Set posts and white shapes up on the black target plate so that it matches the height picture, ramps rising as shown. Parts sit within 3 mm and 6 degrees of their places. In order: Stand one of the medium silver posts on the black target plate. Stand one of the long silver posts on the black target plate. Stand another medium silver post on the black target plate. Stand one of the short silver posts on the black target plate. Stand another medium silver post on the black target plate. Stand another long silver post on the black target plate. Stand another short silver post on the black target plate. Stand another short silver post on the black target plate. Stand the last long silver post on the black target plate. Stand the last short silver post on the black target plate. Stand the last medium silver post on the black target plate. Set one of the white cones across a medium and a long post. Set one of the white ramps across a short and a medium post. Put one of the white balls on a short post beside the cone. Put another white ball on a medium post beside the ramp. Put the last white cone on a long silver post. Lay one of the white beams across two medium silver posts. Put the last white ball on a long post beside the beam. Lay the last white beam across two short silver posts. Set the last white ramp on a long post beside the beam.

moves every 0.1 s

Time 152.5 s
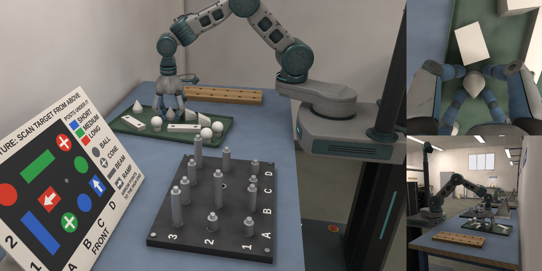C528 R466640549500600500426500433049t500466657i534500657m500534657r466500657e530539550

Rt500504500i496500500m500495500r504500500
hold
Ri496500500r504500500
Rt500504500i495500500m500495500r504500500
Rt500504500m500495500r504500500
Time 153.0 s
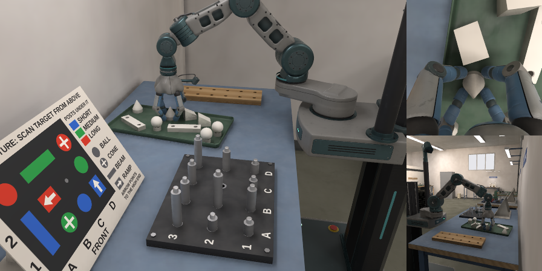C528 R466640549499600500426500433040t500471657i530500657m500529657r471500657e530539550

Rt500504500i495500500m500495500r504500500
Rt500499500i495500500m500495500r504500500
Rt500501500i499500500m500498500r501500500
Rt500505498i493500497m500492497r507500497
Rt500510496i486500493m500485493r514500493
Rt500512495i481500491m500480491r519500491
hold
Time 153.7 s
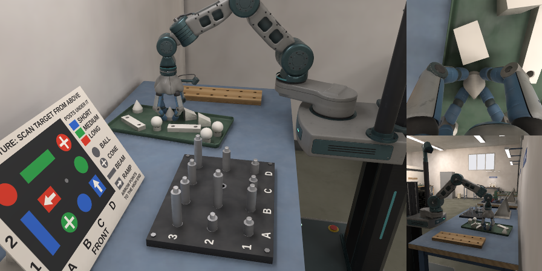C528 R466640549499600500426499433034t500473657i527500657m500526657r474500657e530539550

R501498501i483500493m500482492
R501491501
R502480497
R504469492
R509462480
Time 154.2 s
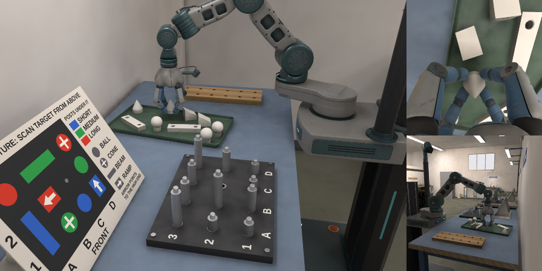C528 R467632548499600501426500433034t500473657i527500657m500526657r474500657e533536550

R515460465500499499500
R520465452500496499500
R523472446500493499500
R525478443500490499500
R526482442500487500500
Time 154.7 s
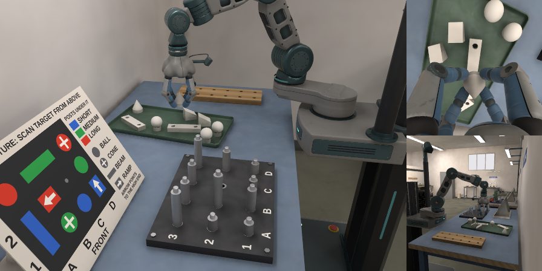C528 R479615521500600501434500425034t500473657i527500657m500526657r474500657e544528540

R526486440500485500500
R526489440500484499500
R526491440500484499500
R526493440500484499500
R527494440499483500500
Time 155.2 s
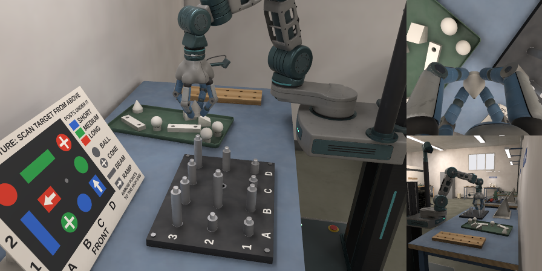C528 R492609489500600501458501409034t500473657i527500657m500526657r474500657e550525528

R526494440499483500500
R526494440500484499500
R526495440500484499500e499505471
R526495439500484500500e499507469
R527495441499484500500
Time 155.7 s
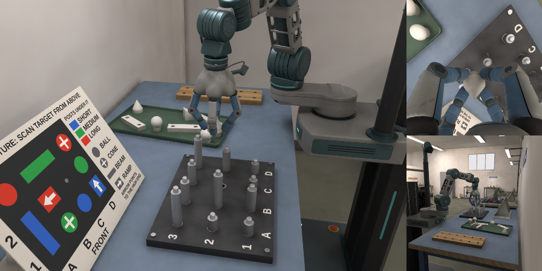C528 R505606457499600501487501401034t500473657i527500657m500526657r474500657e550526513

R527495440499484500500
R526496439500484500500
R526499439500486500500
R526503440499489500500
R524509445499493500500
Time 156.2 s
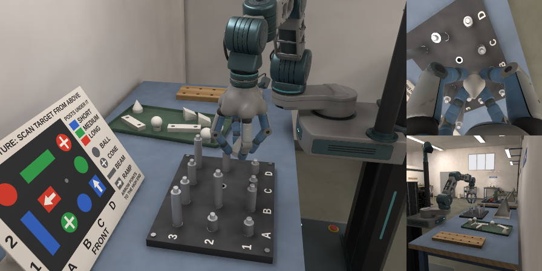C528 R518606428500600501510501401034t500473657i527500657m500526657r474500657e551531491

R521517453
R515522466
R508522482
R502516495
R500508500499499500500
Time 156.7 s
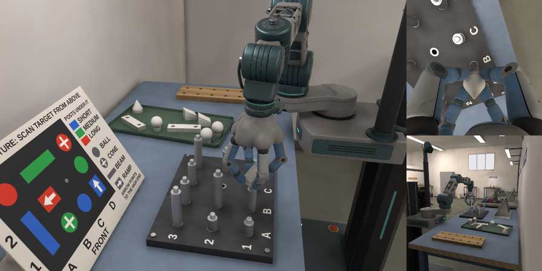C528 R524616412500600501513501401034t500473657i527500657m500526657r474500657e552537478

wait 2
Ri483501492r517501492
hold
R500500501
R500501501
R500501502499500500500i483501493r517501493
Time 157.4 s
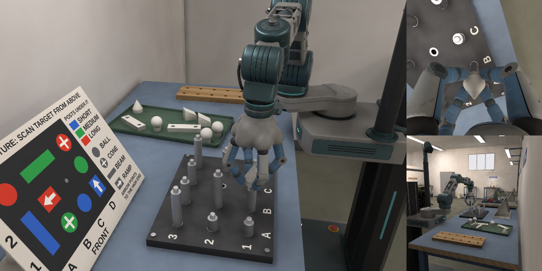C528 R524616413500600500514500401034t500473657i527500657m500526657r474500657e552537478

R500502502
R500503501
R500505500
R500506500
R500506500
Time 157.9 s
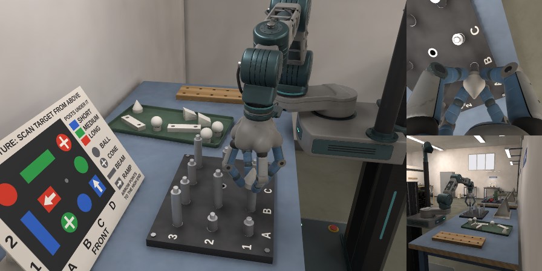C528 R524618413500600499514499401034t500473657i527500657m500526657r474500657e551537479

R501506500
R501505500
R500504500i483501492r517501492
Rt500511495i483501492r517501492
R500501501i483501492r517501492
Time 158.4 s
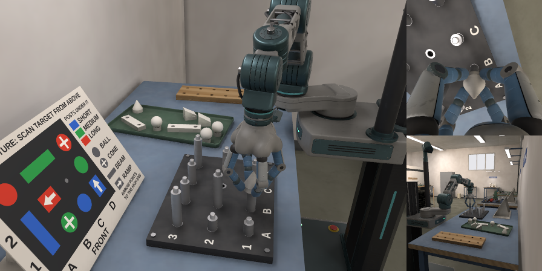C528 R524621413500600499514499401034t500473656i527500657m500526657r474500657e551538478

Ri483501492r517501492
Ri483501493r517501493
Ri483501493r517501493
Ri483501493r517501493
Rt500505498i492501497m500491497r509501497
R500501500t500500499i500500499m500499500r500500499
Rt500498500i502500500m500502500r498500500
